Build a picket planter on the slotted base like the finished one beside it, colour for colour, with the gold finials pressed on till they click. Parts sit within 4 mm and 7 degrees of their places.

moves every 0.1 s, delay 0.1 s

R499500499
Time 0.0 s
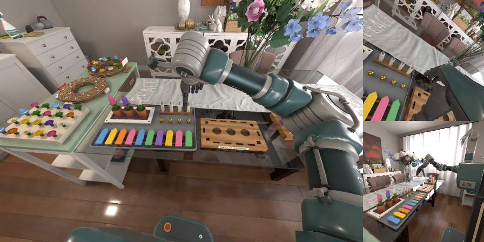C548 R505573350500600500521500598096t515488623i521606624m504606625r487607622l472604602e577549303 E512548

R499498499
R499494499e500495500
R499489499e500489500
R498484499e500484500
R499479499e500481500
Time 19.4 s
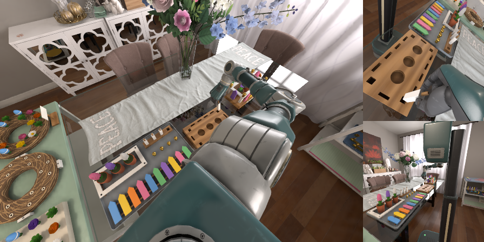C561 R560657377520598506421520442006t515531624i516559625m506545562r490543556l478542551e585586315 E454560

R501500499500500499500
hold
R499499498
R499503498
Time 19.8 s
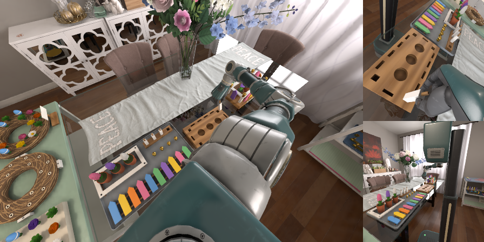C561 R561657378521598506421520442006t515531624i516559625m506545562r490543556l478542551e585586316 E454560

R498510498501501499500
R497515498
R497513498
R497509499
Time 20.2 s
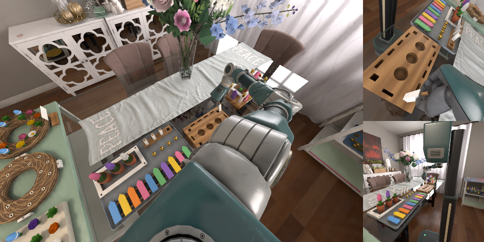C561 R560661377522597506421521443006t515531624i516559625m506545562r490543556l478542551e583588316 E454560

R495505499
R495502499
R496500499501500501500
R499499498501500505500
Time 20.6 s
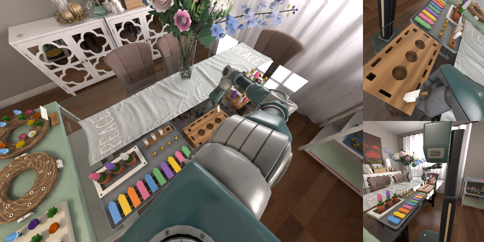C561 R558664378522597506421521443006t515531624i516559625m506545562r490543556l478542551e582590316 E454560

R505500497502500511500
R511501496503500516500
R514503496503500517500
R512504496502500514500
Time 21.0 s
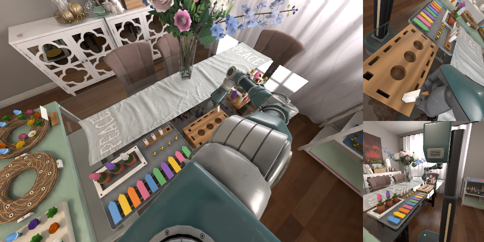C561 R560664377505599509418510443006t515531624i516559626m506545562r490543556l478542551e583592312 E454560

R508506497502500509500
R504506498501500505500
R501505498
R500503498
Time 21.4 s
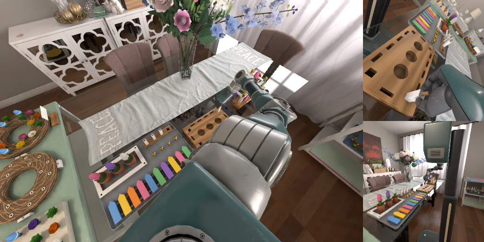C561 R563667377493599511418500443006t515531624i516559626m506545562r490543556l478542551e582594312 E454560

R500502498500500499500
hold
hold
R500500499501500500500t501507498i501493498
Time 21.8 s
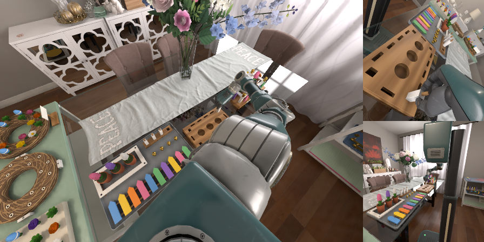C561 R563668377493599511418501443006t515531624i516559626m506545562r490543556l478542551e582594312 E454560

R500500499501500501500t500501500i500499500
R500500498501500501500t500499500i500501500
R499500498501500501500t500498500i500502500
R499499498502500501500t500498500i500502500
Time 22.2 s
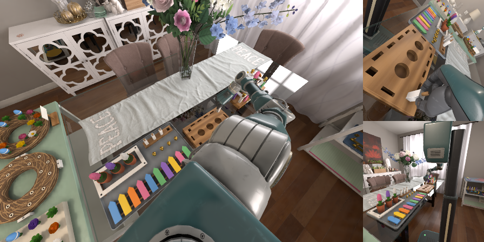C561 R563668377492599512418501443008t515530624i516561626m506545562r490543556l478542551e582594311 E454560

R499497498t500498500i499502500
R500489498t500496500i499506500m500500502r500499502l500499501
R498481499t500497500m500499507r500498506l501498505
R489473503t500499500m500499505r500499504l500499504
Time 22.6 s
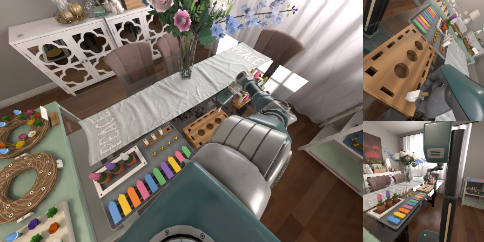C561 R563665377492599514418501443013t515527624i515565626m506545563r490542557l478541551e584593310 E454560

R477472505m500499507r500497505l501498504
R462477501500499500500m500500505r500498504l501498503
R450484493m500500505l501499503e498503501
R444490487e497506499
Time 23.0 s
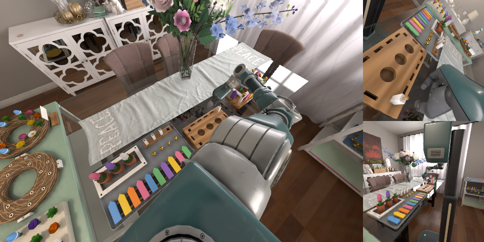C561 R552655378492599514418501443014t515526624i515568626m507544571r490539563l479538557e585592310 E454560

R443494483499499500500m500500502r500500502l500500501e495507500
R444496481l500500501
R444497479r500501502l500500501
R445499478500499501500
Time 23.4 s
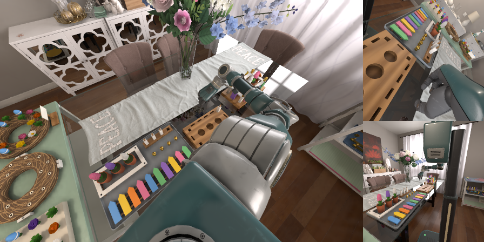C561 R529653371492599513419501442014t515527624i515568626m507544574r490539565l478538559e583596309 E454560

R445500477
R446501476500499500500
R447501475500499500500
R447502474
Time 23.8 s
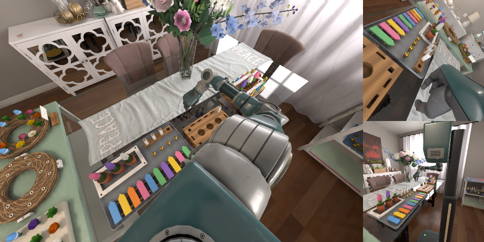C561 R506653362492599512420501441014t515527624i515568626m507544574r490540566l478539559e577601311 E454560

R448502473499499501500
R449503472
R451504472500499500500
R455505471500499500500
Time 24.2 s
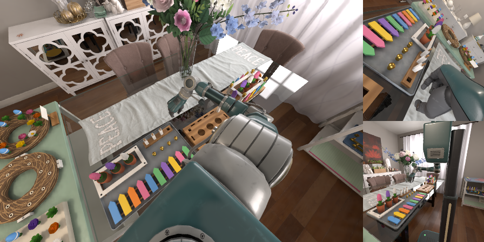C561 R485654351492599511420500440014t515527624i515568626m507544574r490540566l478539559e568608313 E454560

R460505472
R467505473500499501500
R474505475
R483505477
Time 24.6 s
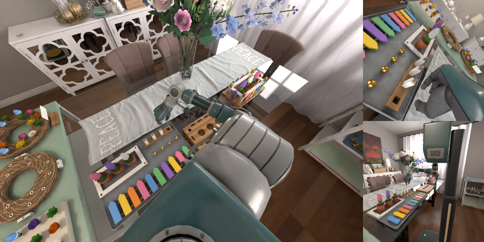C561 R469657340492599511421500438014t515527624i515568626m507544574r490540566l478539559e560613313 E454560

R491505480
R497504488
R500502495
hold
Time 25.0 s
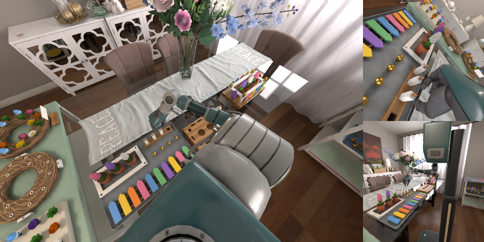C561 R465659334491599511421500438014t515527624i515568626m507544574r490540566l478539559e559615311 E454560

R500499499
R500500499
R500507498500499500500
R500514498
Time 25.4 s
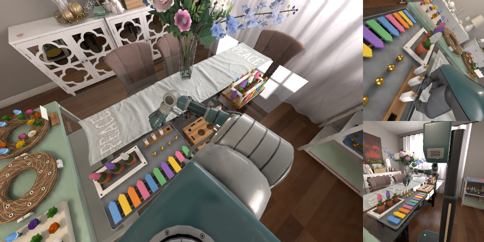C561 R465660334491599511422500438014t515527624i515568626m507544574r490540566l478539559e559615311 E454560

R500517498
R501516499
R501514499
R500511498500499500500
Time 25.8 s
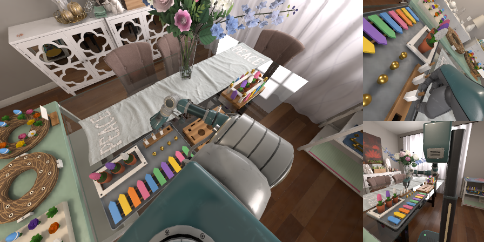C561 R466666334491599511422500438014t515527624i515568626m507544574r490540566l478539559e558616309 E454560

R500506498
hold
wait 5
R501499499
hold
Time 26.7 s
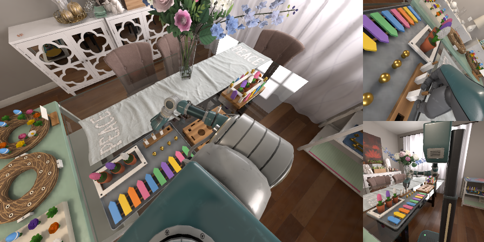C561 R466668334491599511422500437014t515527624i515568626m507544574r490540566l478539559e558617309 E454560

hold
hold
Rt500504500i501493499
hold
Rt500504500
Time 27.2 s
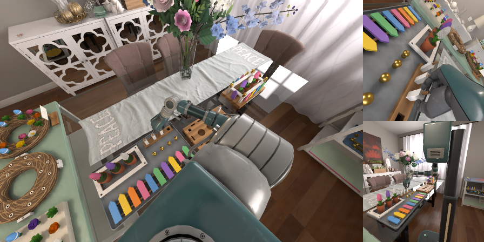C561 R466668334491599511422500437009t515529624i516563625m507544574r490540566l478539559e558617309 E454560

Rt500504500i500496500
hold
Rt500501500i500499500
Rt501505498i501494498m500500499r500500498l501501499
Rt501510497i502489496m500500497r500500497l501501497
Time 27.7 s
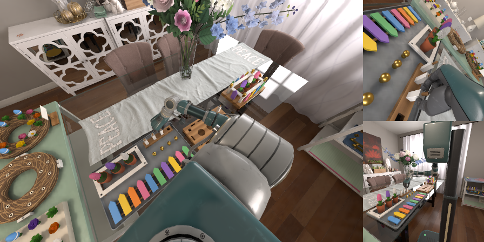C561 R466668334491599511422500437007t515531625i515562626m507544574r490540566l478539559e558617309 E454560

R500493499t501512496
R500480499t501512496i502489496m500500497r500500497
R510474501500500499500t501512497m500500497r500500497l500500498e510492504
R529478504500501497500m500500497l500500498
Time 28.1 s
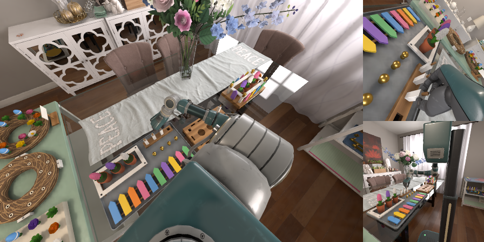C561 R466663334491599511422500437005t515532624i516560625m507544571r490540563l479540556e560615310 E454560

R546486507500501496500m500500497r500500497l500501498
R553490508499501496500
R555493509499501496500m500500497r500501497l500501498
R555494509499501496500e535474492
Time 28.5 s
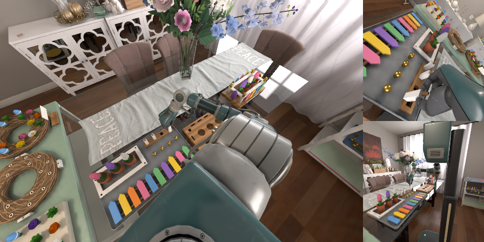C561 R485658337496599510422503438005t515532624i516560625m507544567r490540560l479541554e575605309 E454560

R555495509499500495500e532476489
R555496509499500495500m500500497r500501498l500501498
R555496509500501495500
R555496509500501495500
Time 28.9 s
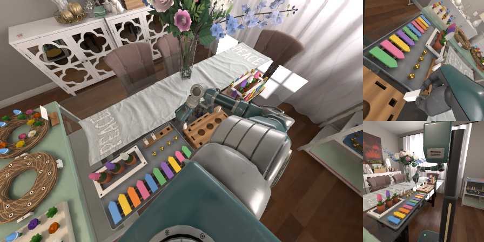C561 R508656342502600509421507439005t515532624i516560625m507544564r490541557l478541552e587595303 E454560

R555497508499501495500m500501499r499501499
R555498509499501495500
R555498509499501495500
R555498509499501495500
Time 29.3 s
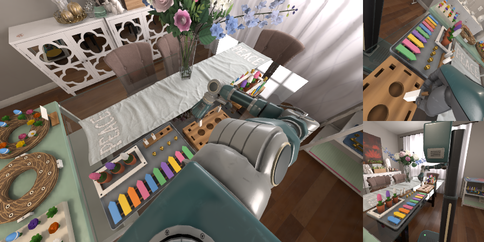C561 R531655346508599508421512440005t515532624i516560625m507545563r490542556l478542551e594589297 E454560

R555499509499501495500
R554499509500500495500
R551500509500500495500
R548500508500501495500
